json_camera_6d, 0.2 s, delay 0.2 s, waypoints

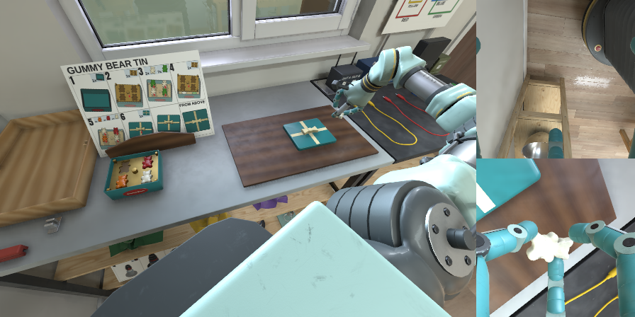R 396 -190 742, -12 29 95, 69 -67 29, 38, tips 0 -28 146, 20 12 145, -25 15 147. L -464 365 160, 0 64 77, 58 -63 52, 142, tips 0 82 147, 71 -41 147, -71 -41 147. Base. Head -37 50. Camera 525, 0 -64 -77
{"right": {"position": [0.396, -0.190, 0.742], "rotation": [-0.715, -0.689, 0.116, 0.688, -0.666, 0.287], "gripper": 0.038, "thumb": [0.000, -0.028, 0.146], "index": [0.020, 0.012, 0.145], "middle": [-0.025, 0.015, 0.147]}, "left": {"position": [-0.464, 0.365, 0.160], "rotation": [-0.816, -0.444, 0.370, 0.578, -0.628, 0.521], "gripper": 0.142, "thumb": [0.000, 0.082, 0.147], "index": [0.071, -0.041, 0.147], "middle": [-0.071, -0.041, 0.147]}, "base": [0.000, 0.000, 0.000], "head": [-0.652, 0.875]}

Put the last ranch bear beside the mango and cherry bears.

{"right": {"position": [0.315, -0.170, 0.677], "rotation": [-0.750, -0.654, 0.098, 0.647, -0.694, 0.317], "gripper": 0.024, "thumb": [0.000, -0.026, 0.145], "index": [0.021, 0.012, 0.145], "middle": [-0.021, 0.009, 0.145]}, "left": {"position": [-0.464, 0.366, 0.160], "rotation": [-0.812, -0.448, 0.374, 0.584, -0.625, 0.519], "gripper": 0.142, "thumb": [0.000, 0.082, 0.147], "index": [0.071, -0.041, 0.147], "middle": [-0.071, -0.041, 0.147]}, "base": [0.000, 0.000, 0.000], "head": [-0.639, 0.875]}
